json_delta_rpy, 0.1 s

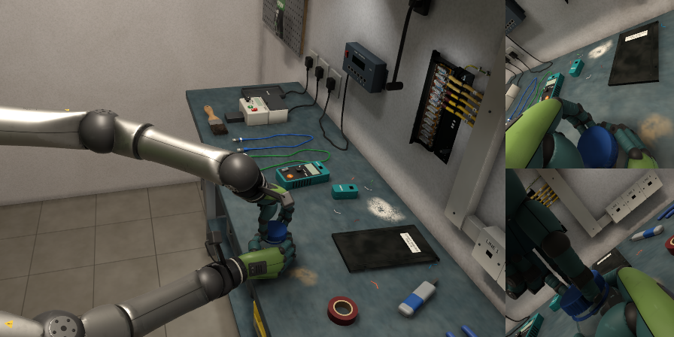R 768 137 57, 45 88 -15, 89 -43 13, 34, tips 15 15 123, 21 67 124, 4 61 125, -13 67 121, -28 88 110. L 753 113 105, 1 -1 -100, -76 -65 0, 48, tips 14 -14 124, 24 -78 125, 6 -77 125, -10 -43 56, -22 -42 51. Camera 554 -650 784, 16 82 -55, 99 -17 3

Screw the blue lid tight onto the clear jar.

{"right": {"grip": 0.20}, "left": {"grip": 0.35, "thumb": {"thumb_x": 1.7, "thumb_y": -0.4, "thumb_z": 0.0}, "index": {"index_x": -0.2, "index_y": -0.2, "index_z": 1.1}}}
